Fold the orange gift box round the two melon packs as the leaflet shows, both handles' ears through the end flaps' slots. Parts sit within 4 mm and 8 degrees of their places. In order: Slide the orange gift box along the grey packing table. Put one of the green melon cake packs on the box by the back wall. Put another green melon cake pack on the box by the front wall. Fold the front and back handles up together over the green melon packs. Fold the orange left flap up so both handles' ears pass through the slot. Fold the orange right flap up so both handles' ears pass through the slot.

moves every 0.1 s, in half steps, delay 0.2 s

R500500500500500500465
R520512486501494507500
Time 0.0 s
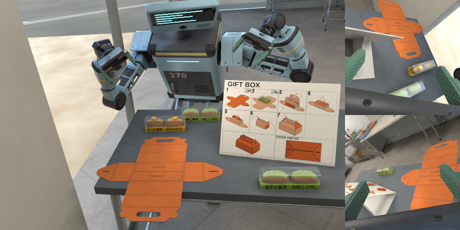C528 R441601532549530418417544466110e411659600 L567601551432550446428465560110e645638592

R553532463505484517500
R573546449508478523500
R576550449508478526500e530484474
R569552450508478526500
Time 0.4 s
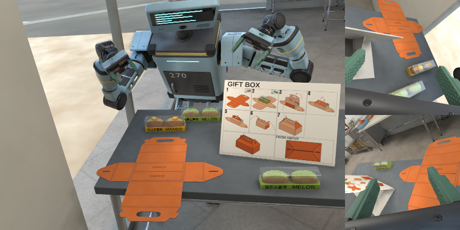C528 R450607525553538424416536459075e413657597 L567601551432550446428465560110e645638592

R564554452508478526500
R556558454508476526500
R547558457508476526500
R540562458508478526500
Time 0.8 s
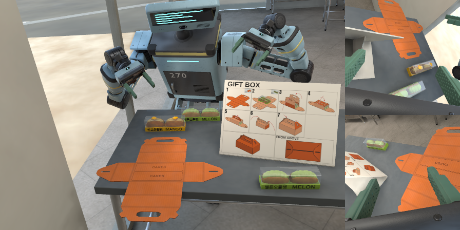C528 R465619515556553437419523446075e419653592 L567601551432550446428465560110e645638592

R535564461508478526500
R526570464508478526500e526480481
R519570465508478526500e527480482
R512574466508476526500e524476482
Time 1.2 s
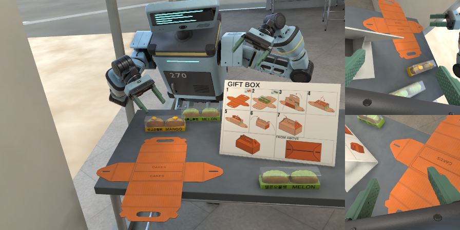C528 R472634506554568451426511434075e424648588 L567601551432550446428465560110e645638592

R503576469508478526500e523476483
R499578470508478526500
R496578470508478526500
R493558479507484519500
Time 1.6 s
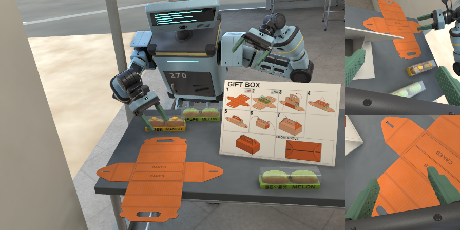C528 R474651499547581466438503422075e429642584 L567601551432550446428465560110e645638592

R497524491
hold
hold
R500506500
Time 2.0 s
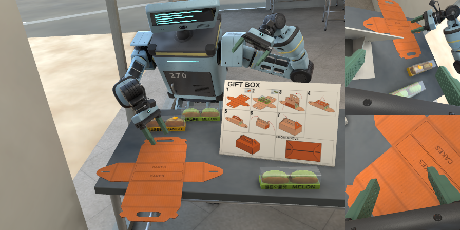C528 R473659496543586471444501417075e432639582 L567601551432550446428465560110e645638592

R500538500
R499570501
R497586503
R499582501
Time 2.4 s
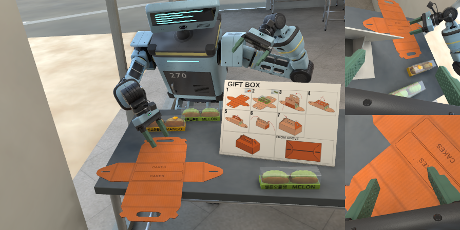C528 R473667496543586471444501417075e432644583 L567601551432550446428465560110e645639592

R499566501499502501500
R499544501
R499522501
R500508500
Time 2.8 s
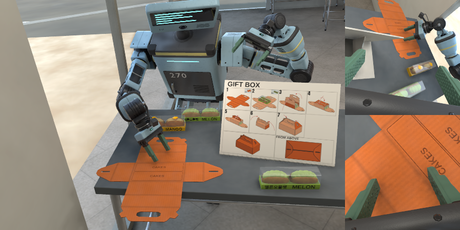C528 R473681497542586470443500418075e432651586 L567601551432550446428465560110e645638592

hold
hold
R530504502500502500500e520510500
R559504507500504500500
R575504508500504500500
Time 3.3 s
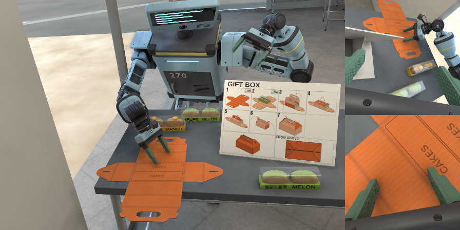C528 R474682497542586470442500418075e433652586 L566601551432550446428465560110e645638592

R572504508500506500500
R571504510500506500500
R571504510500504500500
R572504508500504500500
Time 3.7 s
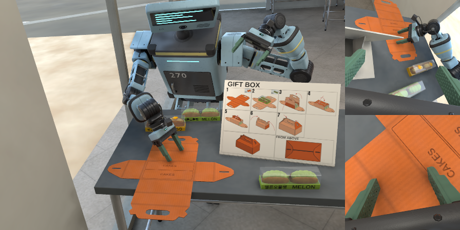C528 R490682499541586469439500421075e440653586 L567601551432550446428465560110e645638592

R568504507500506500500
R541504505
R516504502
hold
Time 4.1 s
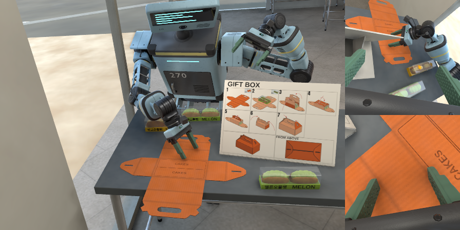C528 R503682500540586467437500422075e447653585 L567601551432550446428465560110e645638592

hold
R514504503
R525504506
R531504509
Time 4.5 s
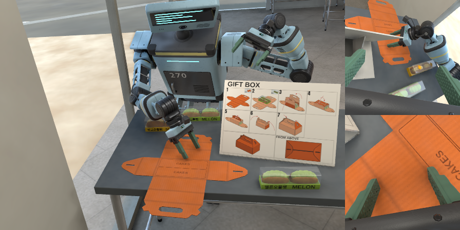C528 R504682501540586467437500423075e448653585 L567601551432550446428465560110e645638592

R530504508e507496499
R518504505e501494496
hold
hold
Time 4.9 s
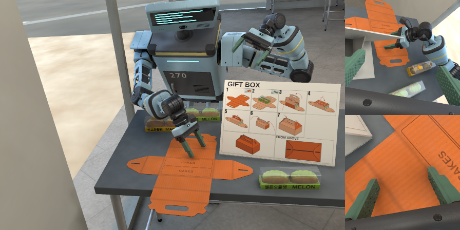C528 R510682502540586467437500423075e450653585 L567601551432550446428465560110e645639592

R500458500 L500500500500500500465
R501414507500498500500
R505404537499490501500
R507428571500484503500 L500500500
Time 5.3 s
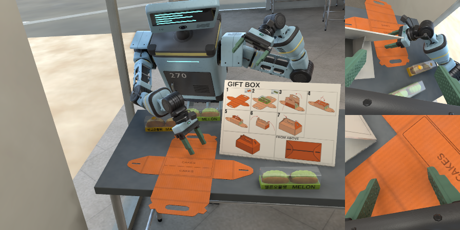C528 R510673503540586467437500422075e449649583 L567601551432550446428465560092e645638592

R510452594501478501500
R512470608501474501500e476532515
R514478612501474501500e483534517
R514478612503474503500e483524514
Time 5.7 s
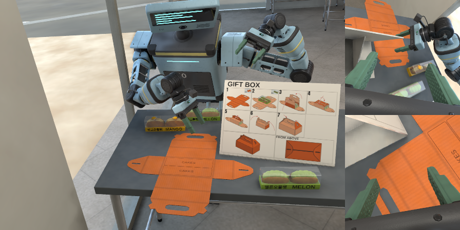C528 R512661522543586474450499413075e443652585 L567601551432550446428465560075e645638592

R512478613503474503500e466500505
R512478613503474503500e453480498
R512480613503474503500e456470495
R512478613504472501500e470474495
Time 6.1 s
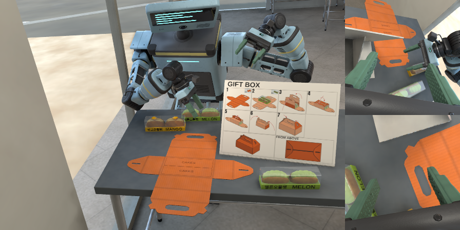C528 R516655546546587482467498406075e435653586 L567601551432550446428465560075e645639592

R512478613504472501500e477472494
R512480605501476501500e483470491
R507488565501484501500e492480494
R502496523
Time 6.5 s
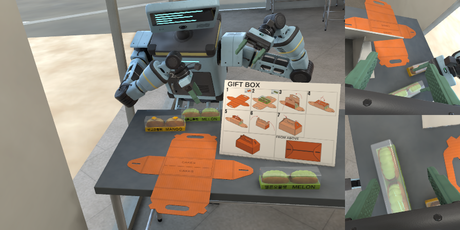C528 R518651570547588492485499401075e430646585 L567601551432550446428465560075e645639592

hold
R500500500
R500498500
R500490500e494484500 L501490501e499494499
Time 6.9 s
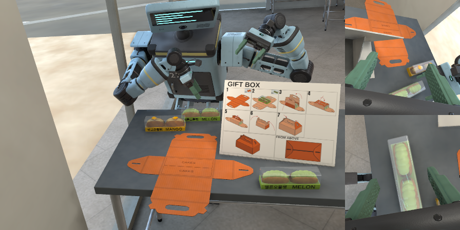C528 R519650573547588494488499401075e430645585 L567601551432550446428465560075e645638592

R500476500e490462501 L501476501e497480497
R500462500e489446503 L499462501e497466497
R500452500e489436503 L499452501499500501500e500454497
R500446500e492434500 L501446501e503448500
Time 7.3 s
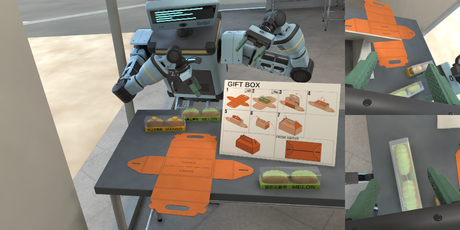C528 R519645573547588494488499401075e429638585 L567596552432549446428465560075e645634591

R500452500e494442503 L501452501e503452500
R500460500499500501500e494450506 L500458500e500458500
R500460500e494450508 L500458500e499458501
R500458500e493446510 L500458500e500458503
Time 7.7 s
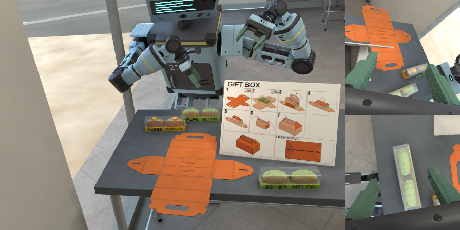C528 R519634573547588493488499401075e427625585 L567585552432549446428465560075e645623591

R500458500e491444511 L500458500e500458503
R500460500e491444511 L500460500e500458503
R500466500e491450514 L499466499e499466504
R500480500501500499500e491462517 L499482499501500499500e493480504
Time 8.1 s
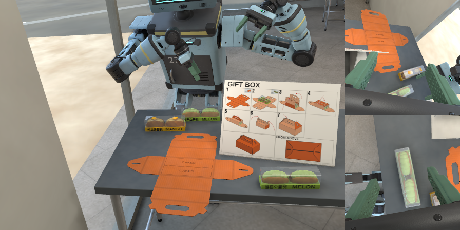C528 R519624573547588493488498401075e426612587 L567575552431549446428465560075e645614592

R500496500e493482513 L500498497
R500504500501500499500e496498504
hold
hold
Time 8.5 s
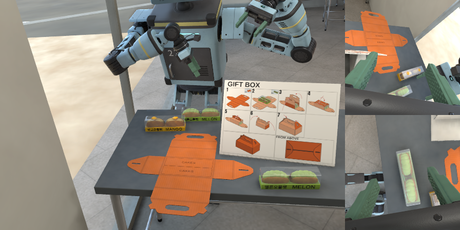C528 R519623573547588494488500401075e424607590 L567574551432550446428465560075e644612592

L499496501
R500508500
R500544500
R503578500
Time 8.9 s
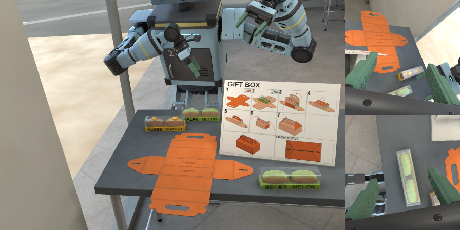C528 R519623573548588494488500401075e424608590 L567573551432549446428465560075e644611592

R503592500501500499500 L500500500
R501594501
R501596501500502497500
R503594500
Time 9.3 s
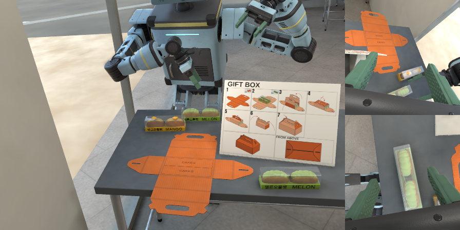C528 R519642573548588495488500401075e422619594 L567573551432549446428465560075e644611592

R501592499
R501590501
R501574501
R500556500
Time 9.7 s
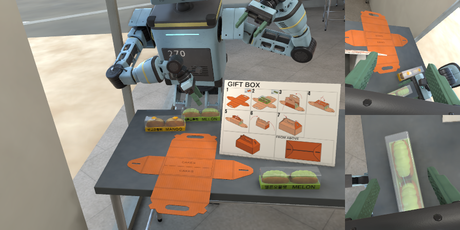C528 R520663573549587494488500401075e421630600 L567573551432549446428465560075e644611592

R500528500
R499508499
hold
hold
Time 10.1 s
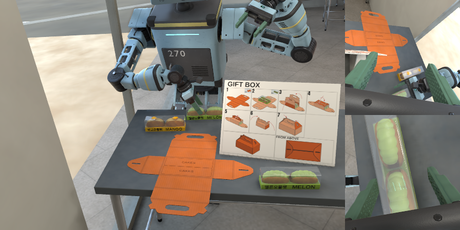C528 R520671573549587494488500401075e421633603 L567573551432549446428465560075e644611592

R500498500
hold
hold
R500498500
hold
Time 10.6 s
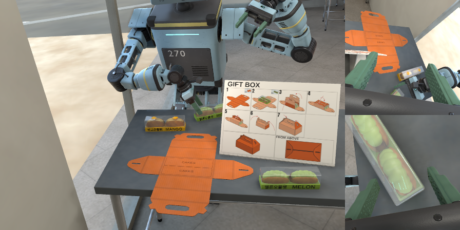C528 R520671573549587494488500401075e421633603 L567573551432549446428465560075e644611592

R500498500
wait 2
R514496503500492500500
R534488509500478500500
R546488514500470500500
R551498515500470500500
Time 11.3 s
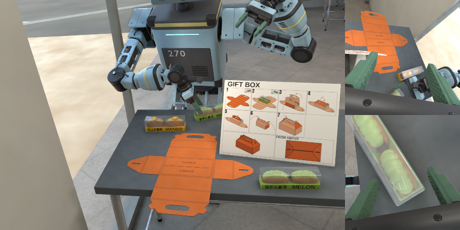C528 R522670574549587496492500400075e424632600 L566573551432549446428465560075e644611592

R549508516500470500500
R548514515499470499500
R535512511499478499500
R515504505500490500500
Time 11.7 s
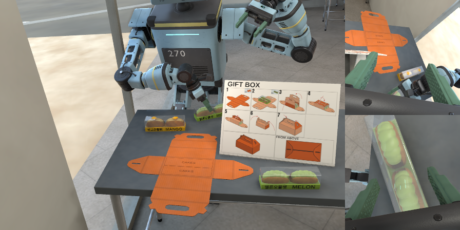C528 R533670577548587508516500401075e435631596 L567573551432549446428465560075e644611592

hold
hold
R500500500
hold
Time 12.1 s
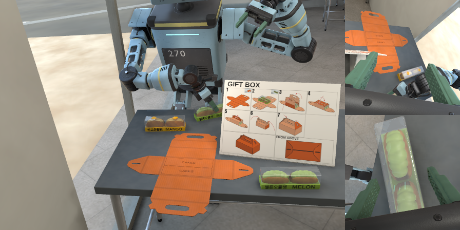C528 R536671578548587511523500403075e437631596 L567573551432549446428465560075e644611592

R500502500
R500504500
hold
hold
R500500500500500500469
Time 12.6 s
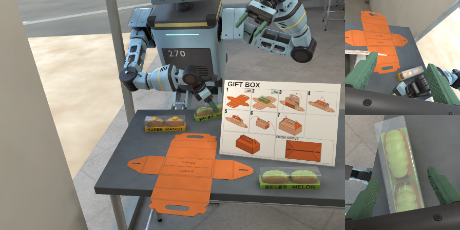C528 R536672578548587511523500403075e437631596 L567573551432549446428465560075e644611592

hold
hold
hold
hold
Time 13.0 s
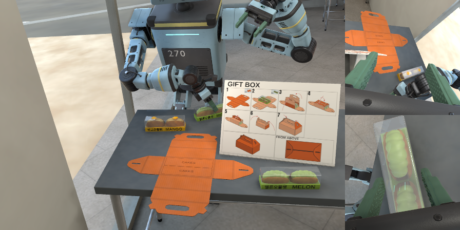C528 R536672578548587511523500403050e437631596 L567573551432549446428465560075e644611592

hold
R500500500500500500494
hold
L499500499501502499500
L499502496501504499500
L499502496501504499500e496502493
L497504494501506499500e494502491
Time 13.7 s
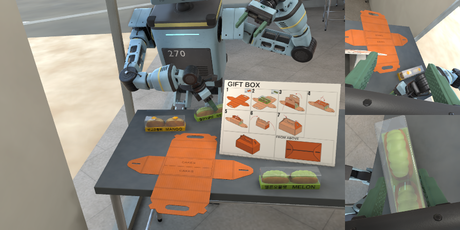C528 R536672578548587511523500403050e437631596 L566573551431550447428465561075e645611592

L496502493501508499500e496502490
L496504490503510497500e496498490
L495504489503510497500e496498490
L495506489503512497500e495500489
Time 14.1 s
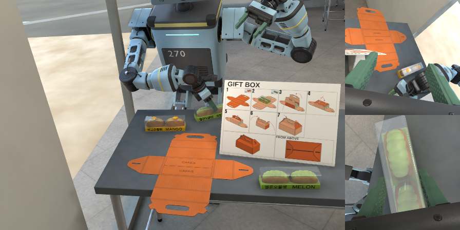C528 R536672578548587511523500403050e437632596 L566574549429552452432465564075e643611590

L493508487504514496500e493496487
L493508484503516494500e493496484
L493508484501516496500e490498484
L490512484504518496500e492498483
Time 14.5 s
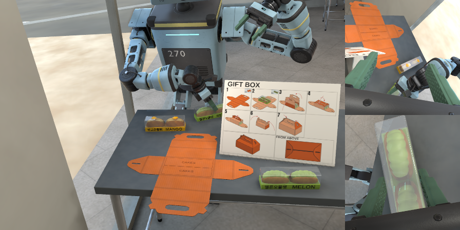C528 R536672578548587511523500403050e437632596 L564576546426555461438466570075e642610587

L490510481504520496500e492494483
L489512480504520496500e490494481
L489512480503520497500
L488516479503522497500
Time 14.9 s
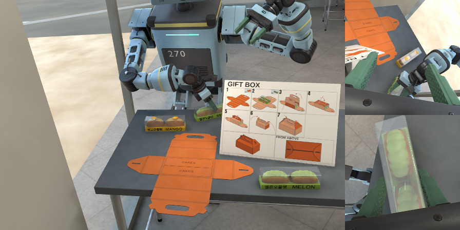C528 R536672578548587511523500403050e437632596 L562578542423559474447465578075e640609583

L488516479503522497500
L488516476501522496500e489488480
L488516476501522496500e490484481
L489516477503522497500e490484481
